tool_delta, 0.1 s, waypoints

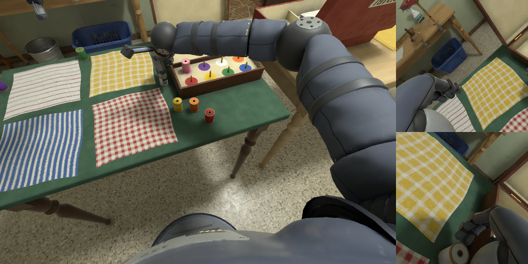R -132 458 536, 0 100 0, -34 0 94, 42, tips 14 18 124, 24 75 125, 6 75 125, -10 40 66, -22 39 59. L -278 152 391, 0 100 0, 21 0 -98, 96, tips 15 12 123, 21 -106 124, 4 -106 125, -13 -107 122, -28 -104 102. Base. Head -12 58. Camera 1303, 0 85 53, 100 0 0

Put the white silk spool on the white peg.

R501500505500500500499t500500500i500500500m500500500r500501499l500500500 L500500501 E500500
